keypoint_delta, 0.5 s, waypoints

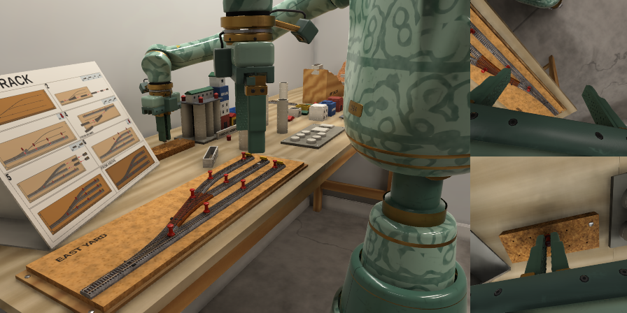R -209 288 1072, 0 100 0, 54 0 84, 9. L 16 137 523, -1 100 -1, 12 0 -99, 110. Base. Camera 318, -1 31 95, 100 3 0

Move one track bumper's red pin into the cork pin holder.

R500512501504500505496500491 L500500499501501502501500502 B500500500
